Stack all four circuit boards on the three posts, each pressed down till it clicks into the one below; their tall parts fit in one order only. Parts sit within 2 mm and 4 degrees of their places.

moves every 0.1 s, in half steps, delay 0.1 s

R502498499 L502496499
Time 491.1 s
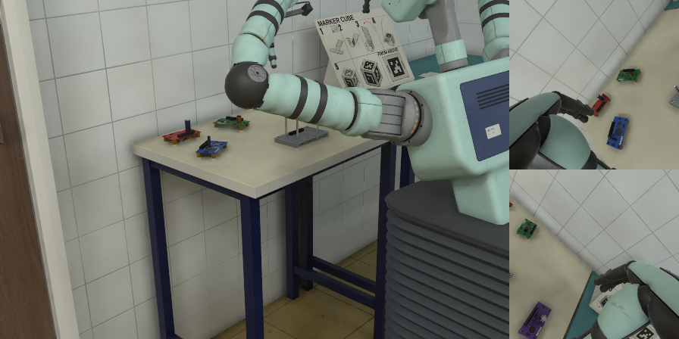C521 R581553688500600500440500580080t513490603i518589604m503590605e660537695 L499573628500600500560500420081t513510603i518411604m503410605e492568550

L502498499
R502500499
Re501494504 L502498499e503490495
Re505486503 Le505482488
Re507484502 Le506478486
R504502499e506486505 L504500499e505478488
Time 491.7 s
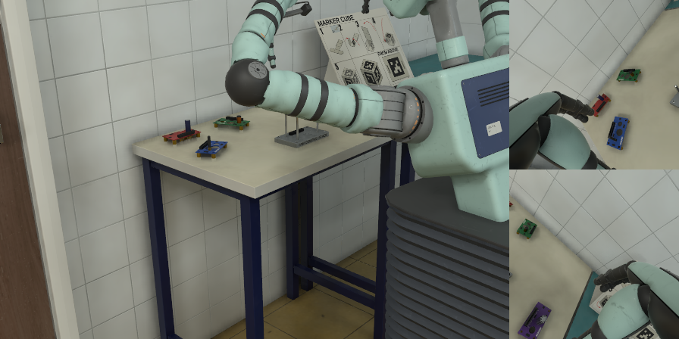C521 R581553688500600500440500580080t513490603i518589604m503590605e661534695 L499573628500600500560500420081t513510603i518411604m503410605e493565547

Re506480505 L502500501e504474486
Re507476502 Le506470484
Re507474502 Le508468483
Re507474502 Le506468486
Re508472500 Le507466488
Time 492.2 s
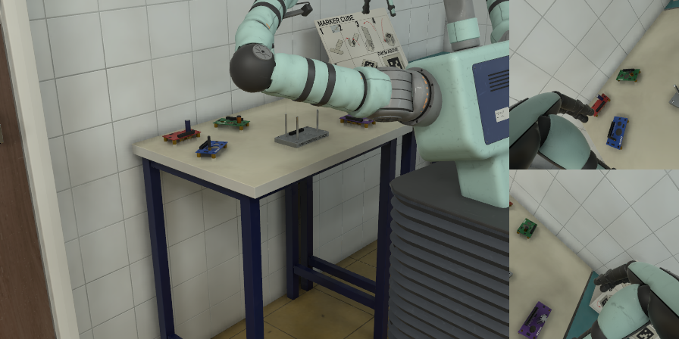C521 R581553688500600500440500580080t513490603i518589604m503590605e663529695 L499573628500600500560500420081t513510603i518411604m503410605e495558543

Re506474500 Le505470490
Re504474501 Le504472491
Re506472498 L502498499e504472493
R504498499e506474498 Le503476495
Re504476499 Le503478495
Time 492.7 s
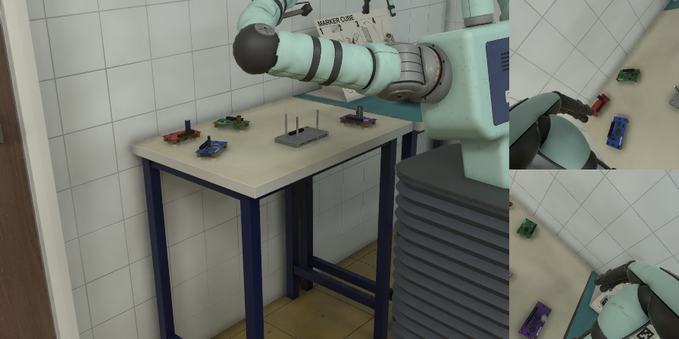C521 R581553688500600500440500580080t513490603i518589604m503590605e666520695 L499573628500600500560500420081t513510603i518411604m503410605e497548539

R502496499e502476499 L502496499e501478498
Re502476499 L501496498e501478498
R502496499e502476499 Le501480498
Re502480499 L504496499e500484500
Re500486500 Le501490502
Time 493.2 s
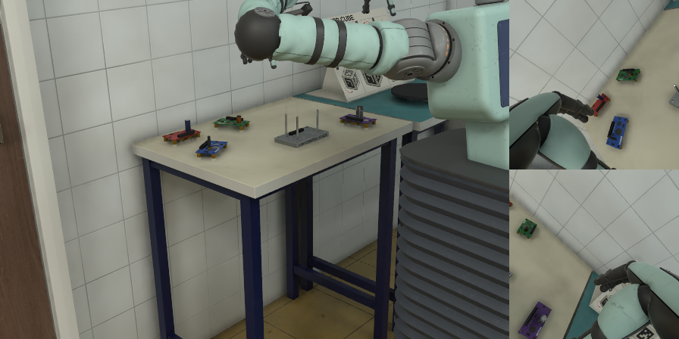C521 R581553688500600500440500580080t513490603i518589604m503590605e667513694 L499573628500600500560500420081t513510603i518411604m503410605e498541537

R504496499 L502496499
Re500494500 Le500494500
hold
hold
hold
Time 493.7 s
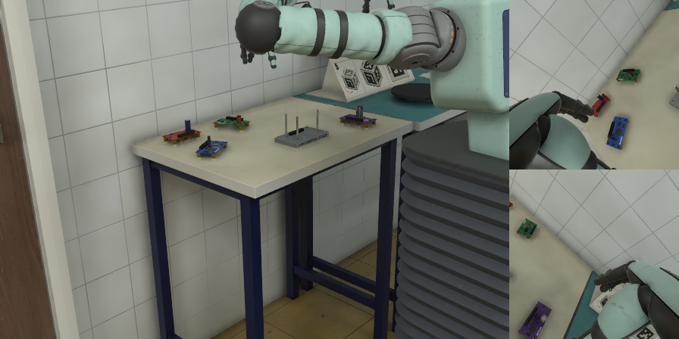C521 R581553688500600500440500580080t513490603i518589604m503590605e667510694 L499573628500600500560500420081t513510603i518411604m503410605e498539536

hold
hold
hold
B500505493
B499514481
B499524467
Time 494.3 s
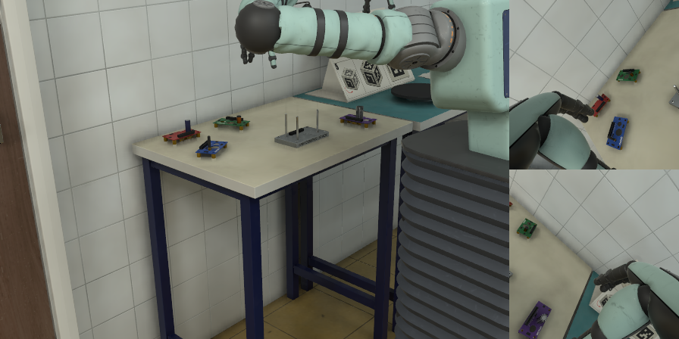C521 R582553689500600500441500581080t513490603i518589604m503590605e667510693 L499573629500600500559500419081t513510603i518411604m503410605e497539537

B500532454
B500540443
B500546436
B501549431
B501550429
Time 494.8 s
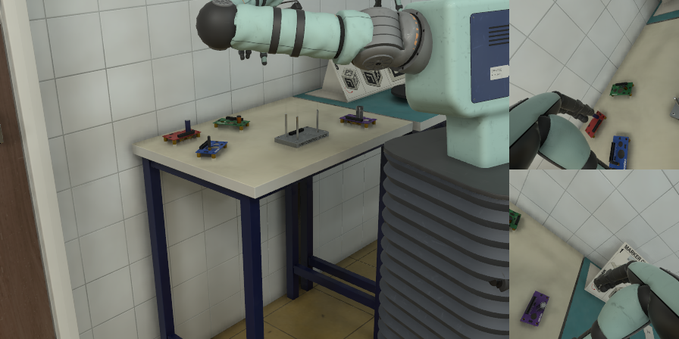C521 R588553683500600500459500591080t513490603i518589604m503590605e673510667 L494573643500600500541500409081t513510603i518411604m503410605e471539556

B500549431
B500545437
B500539445
B500532455
B500523467
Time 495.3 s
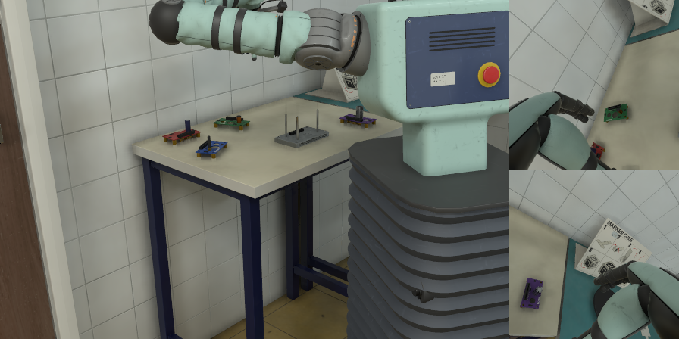C521 R593553676500600500482500598080t513490603i518589604m503590605e673510642 L492573660500600500518500402081t513510603i518411604m503410605e450539580

B500513482
hold
hold
hold
hold
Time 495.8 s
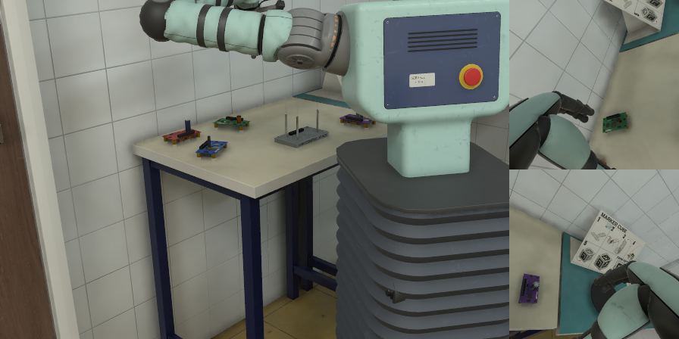C521 R595553675500600500487500599080t513490603i518589604m503590605e673510638 L493573663500600500513500401081t513510603i518411604m503410605e448539584

hold
hold
hold
hold
hold
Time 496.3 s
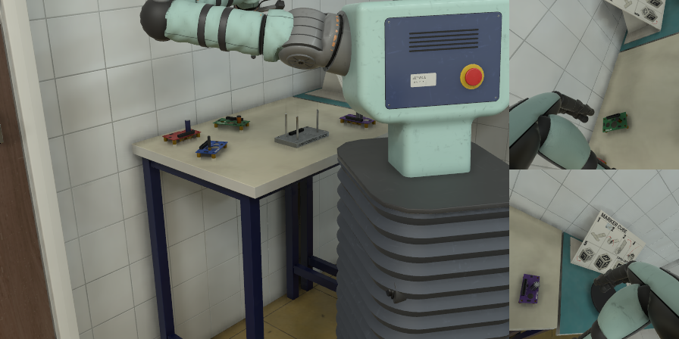C521 R595553675500600500487500599080t513490603i518589604m503590605e672510638 L493573663500600500513500401081t513510603i518411604m503410605e448539583

hold
hold
Li501500500m501500500
Li502500500
Lm502500500
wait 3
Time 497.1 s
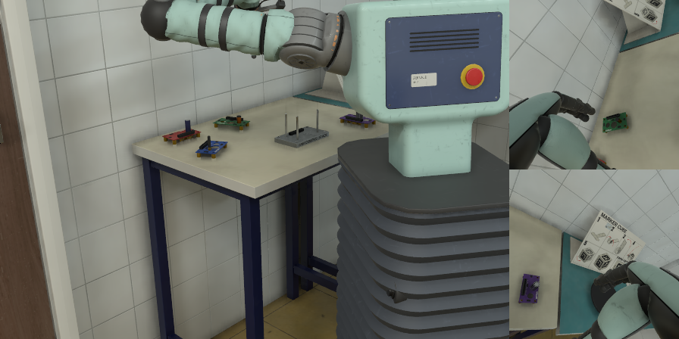C521 R595553675500600500487500599080t513490603i518589604m503590605e672510638 L493573663500600500513500401081t513510603i520411604m505410605e448539583

hold
L487506504500496500500t500496501i500508501m500505500
L470514513500490500500
L450526521500484500500t500496501m500505500
L431536528500480500500t500493500i500503500m500505500
L422542533501478502500m500505500
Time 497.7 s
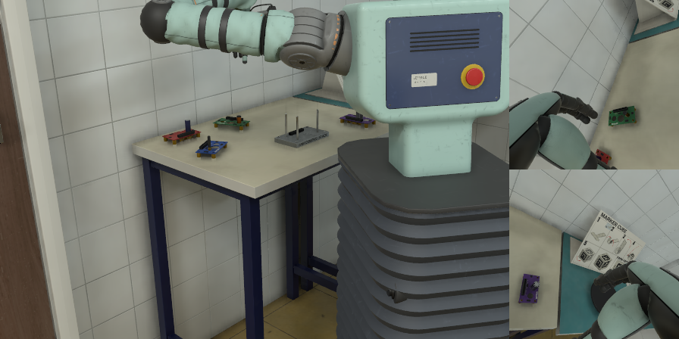C521 R595553675500600500487500599080t513490603i518589604m503590605e672510638 L482579668501600499524499403075t513505605i520419605m505416605e447541583

L417544536502476501500t500492501i500504500
L415546537502474501500t500499500i501500500
L414546535501474502500
L415546537501474502500i500499500
L417546536502474501500
